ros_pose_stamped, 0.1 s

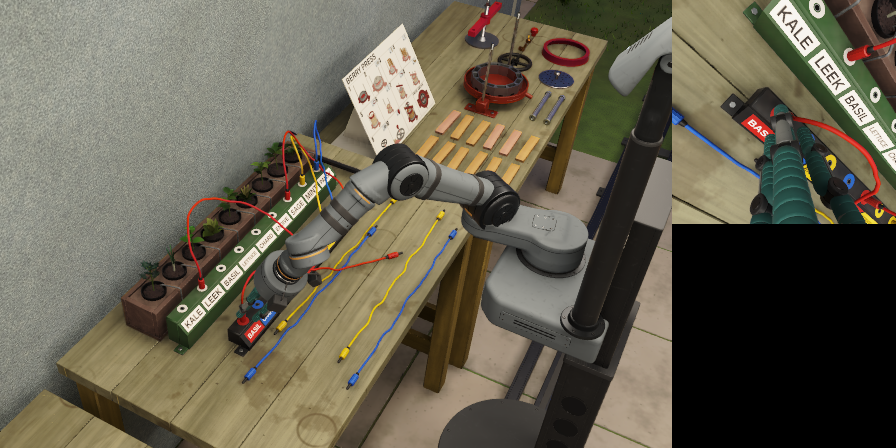R 608 394 85, 49 1 -87, 87 1 49, 28. Base. Camera -121 1398 1417, 35 -67 -66, -87 -49 3
pose: {position: {x: 0.6084, y: 0.3945, z: 0.0854}, orientation: {x: 0.679, y: 0.689, z: 0.183, w: 0.179}}
gripper: {position: 0.0281}
base: {forward: 0.0000, left: 0.0000, turn_left: 0.000}

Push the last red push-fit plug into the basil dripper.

pose: {position: {x: 0.5911, y: 0.3867, z: 0.1140}, orientation: {x: 0.675, y: 0.696, z: 0.170, w: 0.173}}
base: {forward: 0.0000, left: 0.0001, turn_left: 0.000}
